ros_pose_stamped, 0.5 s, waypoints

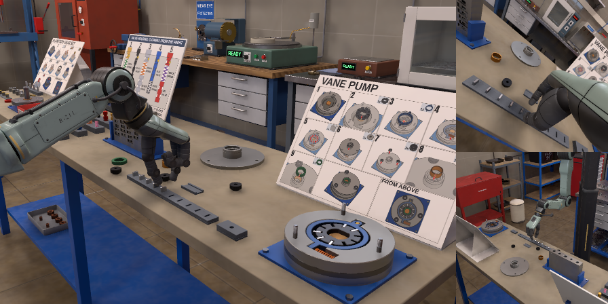R 331 367 51, 1 -1 -100, 67 74 0, 10, tips 19 36 149, 21 77 150, 8 53 89, -13 48 80. Base. Camera 622 -575 430, -14 94 -31, 99 15 0
pose: {position: {x: 0.3306, y: 0.3670, z: 0.0514}, orientation: {x: 0.361, y: 0.933, z: -0.003, w: 0.006}}
gripper: {position: 0.0097}
thumb: {thumb_x: 0.0193, thumb_y: 0.0361, thumb_z: 0.1486}
index: {index_x: 0.0208, index_y: 0.0769, index_z: 0.1505}
middle: {middle_x: 0.0083, middle_y: 0.0529, middle_z: 0.0893}
ring: {ring_x: -0.0134, ring_y: 0.0480, ring_z: 0.0796}
base: {forward: 0.0000, left: 0.0000, turn_left: 0.000}

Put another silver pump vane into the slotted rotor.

pose: {position: {x: 0.3228, y: 0.3724, z: 0.0277}, orientation: {x: 0.349, y: 0.937, z: -0.001, w: 0.002}}
gripper: {position: 0.0094}
thumb: {thumb_x: 0.0192, thumb_y: 0.0363, thumb_z: 0.1486}
index: {index_x: 0.0202, index_y: 0.0769, index_z: 0.1504}
middle: {middle_x: 0.0083, middle_y: 0.0529, middle_z: 0.0890}
ring: {ring_x: -0.0134, ring_y: 0.0480, ring_z: 0.0797}
